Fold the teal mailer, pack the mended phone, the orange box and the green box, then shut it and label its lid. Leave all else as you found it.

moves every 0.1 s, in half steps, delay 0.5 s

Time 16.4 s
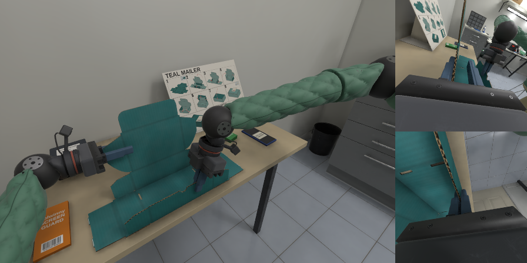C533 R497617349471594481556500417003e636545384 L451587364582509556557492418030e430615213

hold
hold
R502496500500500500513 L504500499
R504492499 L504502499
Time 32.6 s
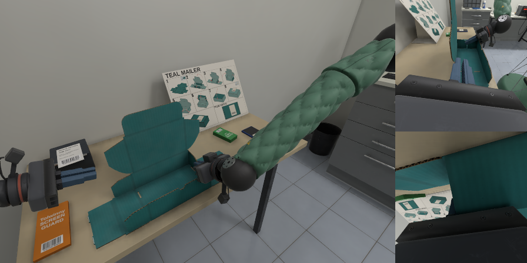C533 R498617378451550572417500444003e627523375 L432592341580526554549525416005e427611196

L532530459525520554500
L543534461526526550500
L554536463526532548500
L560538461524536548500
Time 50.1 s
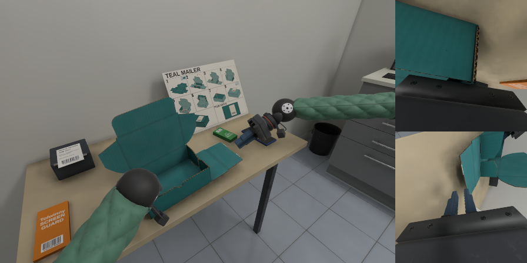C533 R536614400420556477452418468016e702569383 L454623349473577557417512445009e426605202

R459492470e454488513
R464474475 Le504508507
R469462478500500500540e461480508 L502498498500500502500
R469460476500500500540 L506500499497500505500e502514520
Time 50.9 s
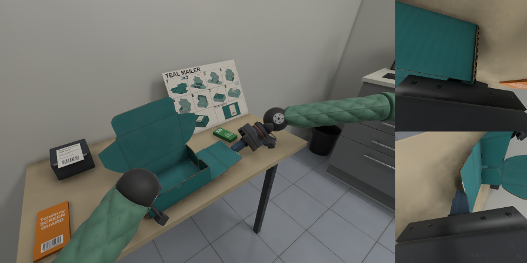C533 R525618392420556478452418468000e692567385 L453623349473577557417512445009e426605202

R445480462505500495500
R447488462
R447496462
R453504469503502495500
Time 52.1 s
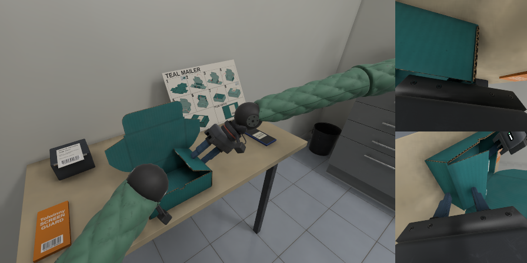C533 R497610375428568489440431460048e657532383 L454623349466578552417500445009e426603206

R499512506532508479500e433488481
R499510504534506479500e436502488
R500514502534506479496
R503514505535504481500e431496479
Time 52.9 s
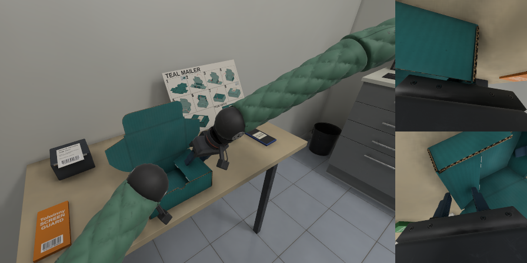C533 R495614376454583531419475446048e631510371 L454623349466578552417500445009e426603207

R507506505506500499490
R507506505502502498490
R507506505501502496490
R507504505501502496490
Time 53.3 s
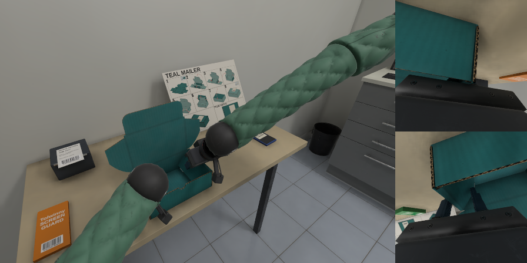C533 R495619378463578550417496445033e623512369 L454623349466579552417500445009e426603207

R509502504501502496490
hold
hold
hold
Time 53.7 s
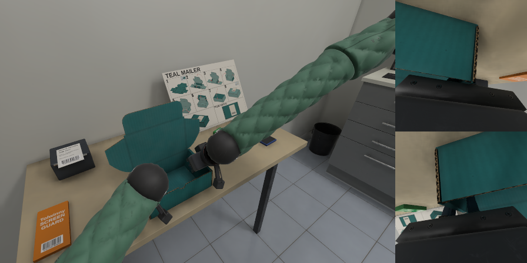C533 R496619379463576553417498445022e623512369 L454623349466579551417500444009e426604207

R505504503501502496490
hold
R507502505
R509498504
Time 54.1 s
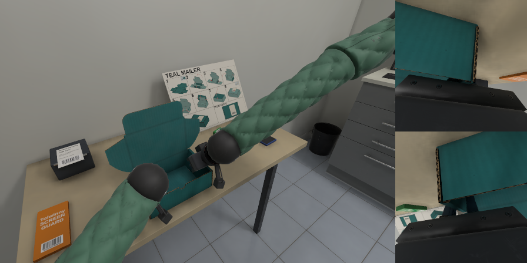C533 R496619379463576553417498445020e624512369 L454623349466579551417500445009e426604207

R509494506
R509490506501502496491
R507490505501502496492
R504494501501500496494
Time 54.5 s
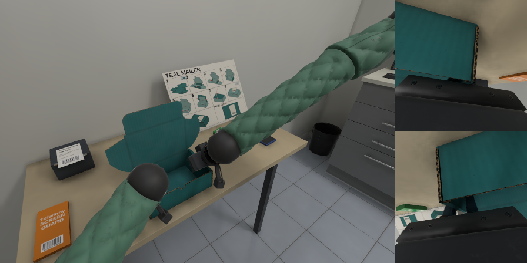C533 R496619379463576553417498445019e624512369 L454623349466579551417500445009e426603207

R502500500500500498495
R499504496500502498495
R499504496500502498495
R499502496500502498495
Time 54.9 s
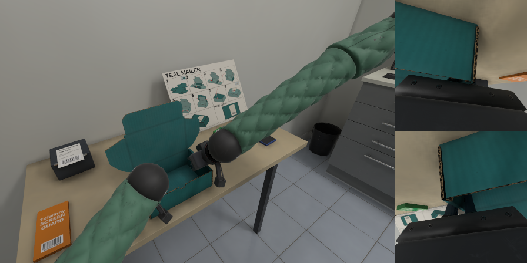C533 R497618380464576554416499445011e625511369 L454623350466578552417501444009e426604207

R500500498
hold
hold
R500518498
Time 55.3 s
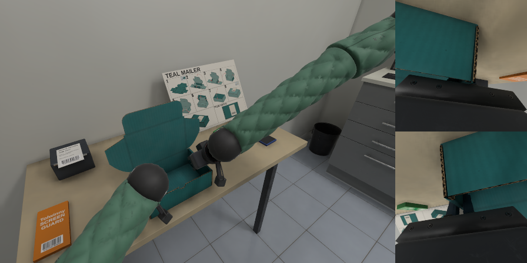C533 R497619380464577554417500445009e624512369 L454623349466579551417500444009e426603207

R500534498e483544518
R500542498e487560525
R502546500500502500500e486562523
R500540500e485550517
R500538500
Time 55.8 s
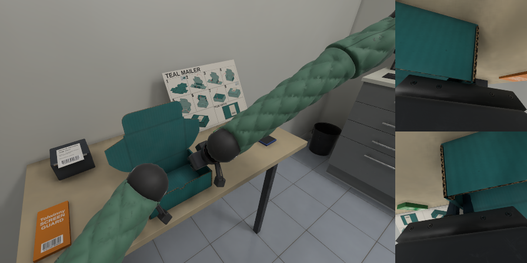C533 R497619380465577554417500445009e624512369 L454623349466579551417500444009e426603207

R500538500
R498538500
R498536502
hold
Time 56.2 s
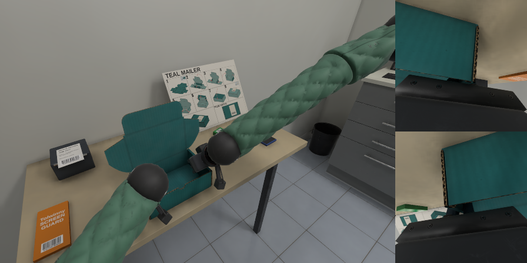C533 R497622379464576554417500444009e625518373 L454623349465578551417500444009e426604207

hold
R500516500505502503517 L504496501502502502517
R501494496e491502498 L505490497
R512466479e502482491 L515464483
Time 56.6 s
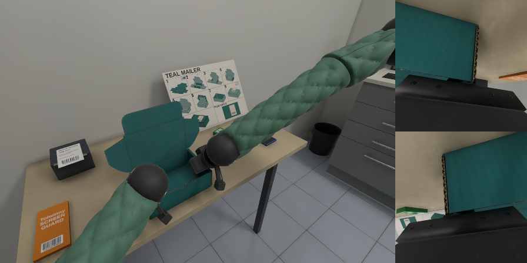C533 R497623379465578552417500445009e624519373 L454623349465578551417500444009e426604207

R523436463e514464487 L525436464
R534418456503502504500e524458487 L532418455502500500500
R538424466498502500500e529464490 L530424457501498496514
R542444494491500494500e538478498 L512442471500492482500
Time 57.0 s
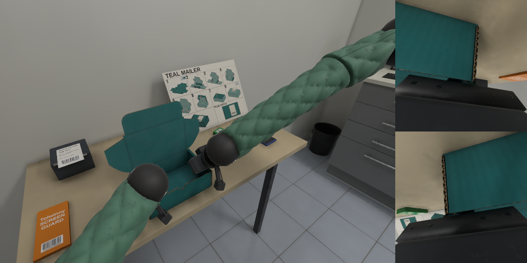C533 R497623379466578552417500445025e625519373 L454623349465578551417500445026e426603207

R546464525483500487500e547496509 L494462483500488469500
R554476554474500483500e557514519 L478474494501482455500
R559484570470500482540e560528525 L473482497501478447500
R564490575470500482540e557536527 L469484498503478442500
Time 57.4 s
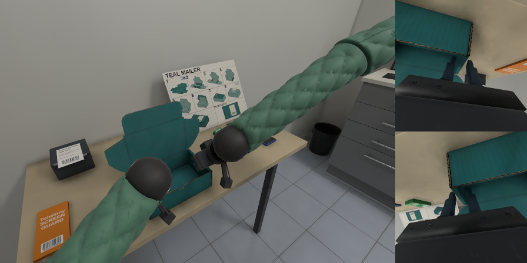C533 R503609371465577553416500446026e632509370 L459609341466578552417501444040e424598203

R568494574474500483540e550540527 L467484499503476442500
R572500571479498486540e548542525 L465484499503476442500
R573504569483498489523e547540521 L467486500503478442500
R576506570486498491500e545540519 L467486500503478442500
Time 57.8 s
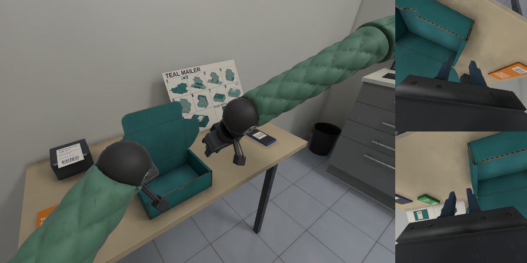C533 R512603379473587542416500445026e641508371 L456603339481584550426522436040e424597201

R576508572486498491500e542540518 L467486499501476443500
R575510568488498490500e536538515 L469486500501478443500
R578510572488500490500e533536514 L470486502500478441500
R576508570488500490500e527536513 L473488508496480442500
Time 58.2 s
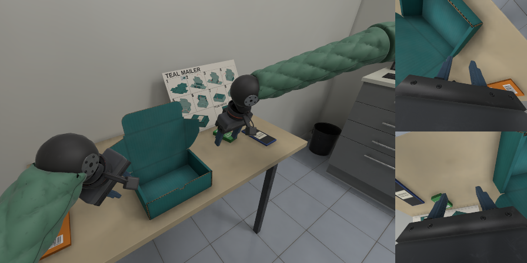C533 R527603396484596524417500444066e658515376 L448600339513585551457551426040e424600195

R574508571488498492500e523534512 L476490513491484445500
R576510570488498492500e520534510 L481494518487488444500
R575512568488498490500e514532509 L486494523484490440500
R565516558490498492500e504532511 L487494525482492442500
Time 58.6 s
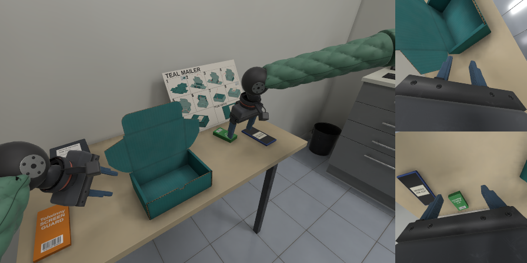C533 R543606411490599514418500443090e670521379 L441598339539573556496562422040e425604191

R553526548491498494500e497534513 L486494523482492442500
R537542531e489538515 L488496523482492442500
R522550516498500498500e484534513 L488496523482492442500
R511534506 L487494525482492442500
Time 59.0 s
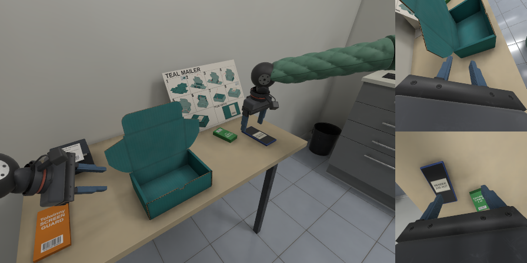C533 R558608427496600505418500442090e678527380 L436597343561557555528549418040e426609197

R504512501 L486494523483492446500
L495496513489494466500
hold
hold
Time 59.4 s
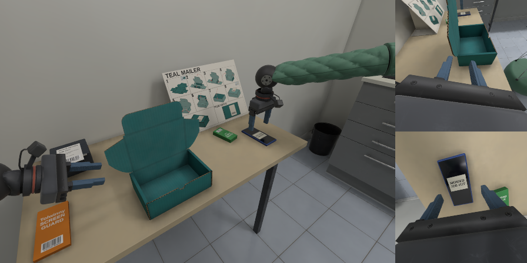C533 R566617434500600500419500441090e680532382 L433596348578534553548521415040e429615205

L504496499
hold
hold
hold
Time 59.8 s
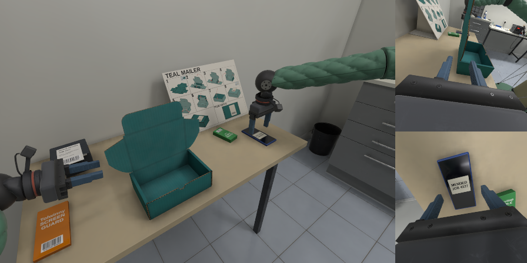C533 R567618434500600500419500441090e680533382 L430596351583517554555500416040e431619208

hold
R504496501
hold
hold
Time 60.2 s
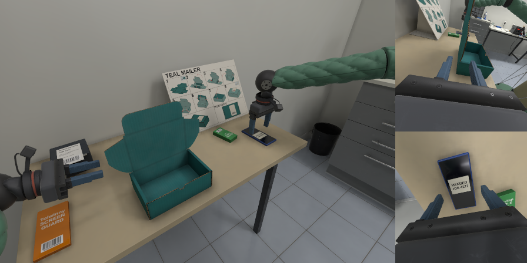C533 R567618434500600500419500441090e680533382 L430596351582517554555500416040e431619208

hold
R506516499 L539496521
R506534499 L576496542
R506540501 L590498553
R504532499500500500460 L579496549500498500500e513512542
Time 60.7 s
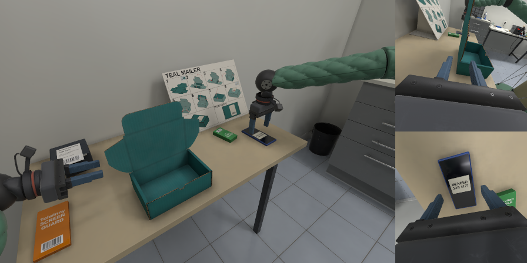C533 R567618435500600500419500441090e680533382 L431596351582517554555500416040e431619208

R502516498500500500460 L561496537e510508537
R501502496500500500460 L539496523
R502496498500500500460 L518496509
R502496500500500500490
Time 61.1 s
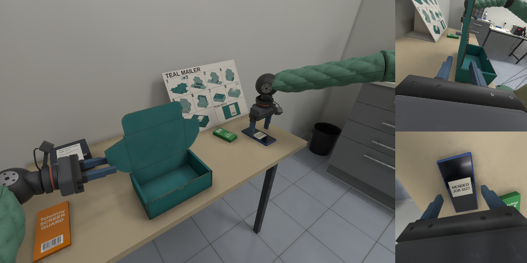C533 R567624435500600500419500441090e680536383 L443596359582518554555500416040e433622213

R502496500500500500490
R502496498500500500490 L502498498500500500460
hold
hold
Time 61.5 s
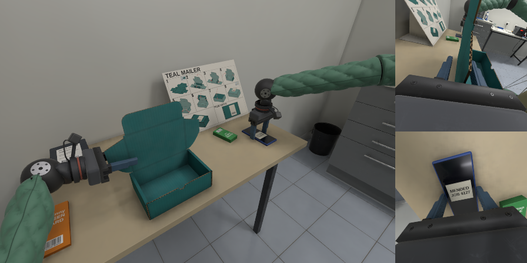C533 R567627435500600500419500441070e679537383 L451596365582517554555500417040e433623216

hold
hold
hold
hold
hold
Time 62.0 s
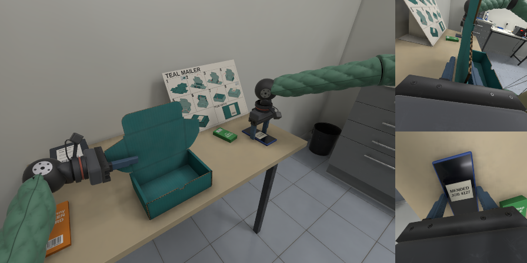C533 R567627435500600500419500442070e679537383 L452596365582517554555500417006e434623216

hold
hold
L500496498
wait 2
R502496500
hold
R502490498
R499462496500502500500e482488500
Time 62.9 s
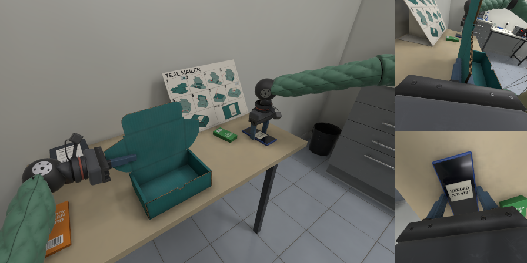C533 R567627435500600500419500441070e679537383 L451596364582517554555500417003e433623216

R494432489500506500500e483474495
R480422473500514500500e476470495
R466434454500524500500e466472495
R447452431500536500500e452470495
R434466417500544500500e440470496
R424470407500550500500e429466494
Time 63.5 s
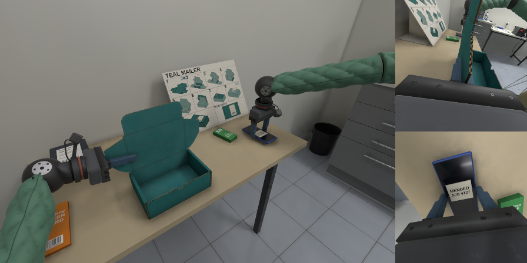C533 R567622434500600500418500442070e679536383 L451596365582517554555500417003e433623216

R426472407500552500500e427470492
R428472404500552500500e425470491
R428474406500550500500e422470487
R426474407500550502500e417468484
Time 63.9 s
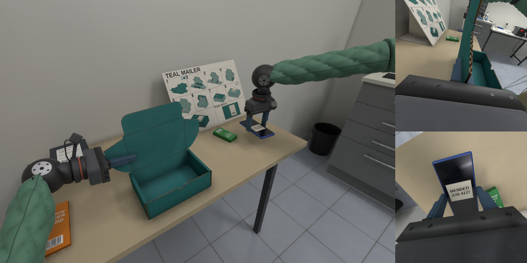C533 R556610421500600500406500465070e673525380 L451596364582517554555500417003e433622216

R424478409498552502500e412470481
R417478415500556502500e402472479
R411484422500558500500e391478475
R404486430500560500500e384482471
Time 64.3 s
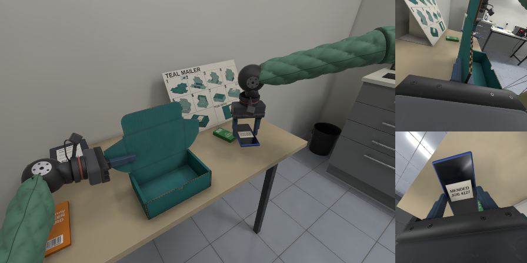C533 R540605401501600500400501502070e660515377 L451596364582517554555500417003e433623216

R399490435500560502500e379490467
R398496441500552502500e381498467
R403502446500542502500e385508468
R406506450500532502500e390518469
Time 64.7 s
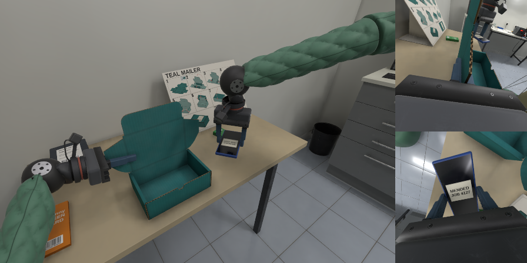C533 R522601383501600500409500541070e643507371 L451596364582517554555500417003e433622216

R409508455500524502500e394528470
R412508457500518500500e396532468
R414510458500516500500e400538469
R445506472e431532481
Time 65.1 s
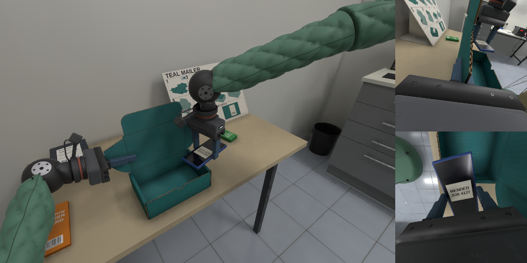C533 R500601370501600500432500573070e620503363 L451596364582517554555500417003e434622217

hold
hold
hold
hold
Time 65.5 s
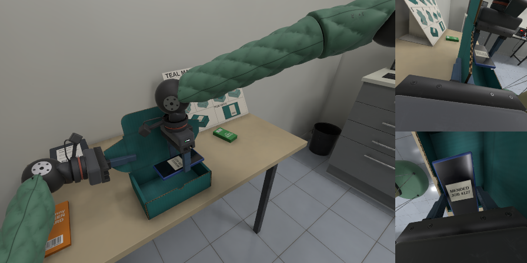C533 R480604361501600500444501583070e601506355 L451596364582517554555500417003e433622217

hold
R502520498500502500500
R502544500
R502562500e471548510
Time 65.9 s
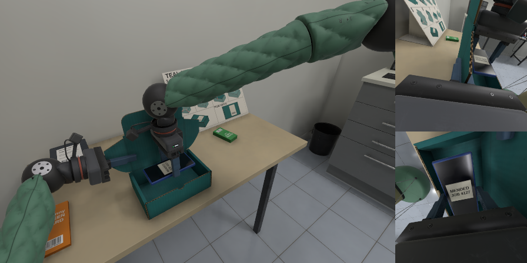C533 R478604360500600500445500583070e599506354 L451596364582518554555500417003e434622217

R504564499e471546508
R504556499e475544509
R504548497e475544509
R502538500e477540507
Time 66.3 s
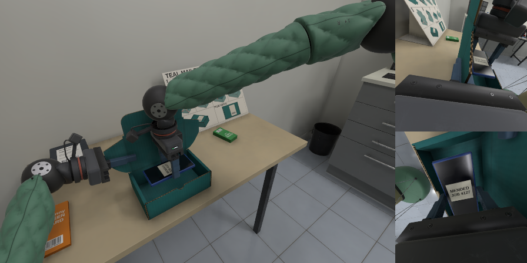C533 R477609359501600500445500584070e597509355 L451596364582517554555500417003e433622216

R502526500500500502510e476534505
R502512500500500502508
hold
hold
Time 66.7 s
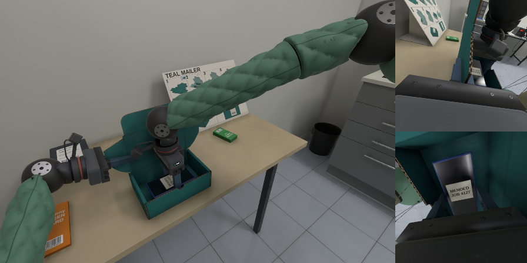C533 R478622360501600500445500584070e594515357 L451596364582517554555500417003e433622217

hold
hold
hold
hold
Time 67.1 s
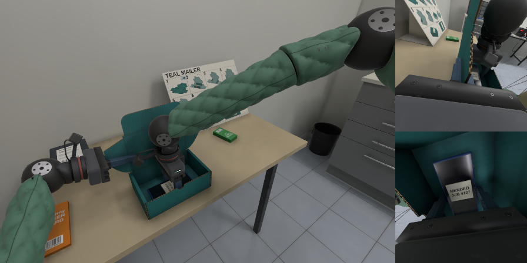C533 R478626360500600500445500584079e594516357 L451596364582517554555500417003e433622217

R502452500 L502496500500500500527
R504410499500500500463e507482494 L497496495
R513396505497500505500e525474501 L466496474
R525412511494500509500e542484516 L433496452
R542432528488500519500e573500540 L415498442500500502500
R559452537483500526500 L419498443497500507500
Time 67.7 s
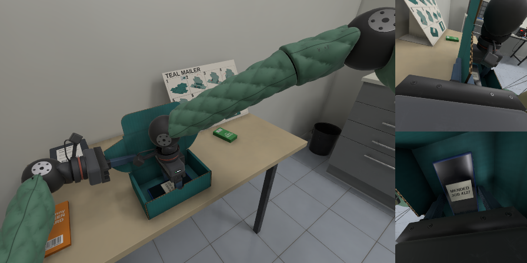C533 R477623360500600500445500584078e594515357 L451596364582517554555500417003e433622217

R573466548478500531500 L434498446489500517500
R577474550475500536500e634560577 L449496449480500531500
R576480552473500538500e635576573 L461500447472502542500
R567480550473500540500e628592566 L469500447468502551500
